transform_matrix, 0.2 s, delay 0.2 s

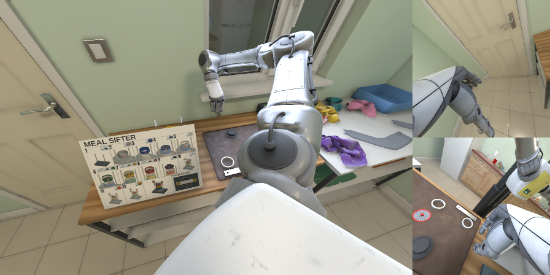R 422 -550 226, 0 0 -100, -81 59 0, 14, tips 15 29 134, 16 70 135, 7 47 81, -11 43 72. L 490 448 372, 0 0 -100, -100 0 0, 104, tips 9 10 133, 25 -112 135, 6 -113 135, -11 -113 131. Base. Head -51 45. Camera 104 -64 625, 44 -55 -71, -78 -62 0
right matrix: -0.590 -0.807 0.002 0.422 -0.807 0.590 0.005 -0.550 -0.005 0.001 -1.000 0.226; gripper: 0.014; thumb: 0.015 0.029 0.134; index: 0.016 0.070 0.135; middle: 0.007 0.047 0.081; ring: -0.011 0.043 0.072
left matrix: 0.000 -1.000 -0.002 0.490 -1.000 0.000 -0.002 0.448 0.002 0.002 -1.000 0.372; gripper: 0.104; thumb: 0.009 0.010 0.133; index: 0.025 -0.112 0.135; middle: 0.006 -0.113 0.135; ring: -0.011 -0.113 0.131
base: 0.000 0.000 0.000
head: -0.898 0.787

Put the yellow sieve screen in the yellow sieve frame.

right matrix: -0.590 -0.807 -0.004 0.357 -0.807 0.590 0.003 -0.615 0.000 0.005 -1.000 0.183; gripper: 0.007; thumb: 0.015 0.032 0.134; middle: 0.006 0.047 0.080; ring: -0.011 0.043 0.071
left matrix: 0.000 -1.000 -0.001 0.490 -1.000 0.000 -0.001 0.448 0.001 0.001 -1.000 0.372
head: -0.895 0.786
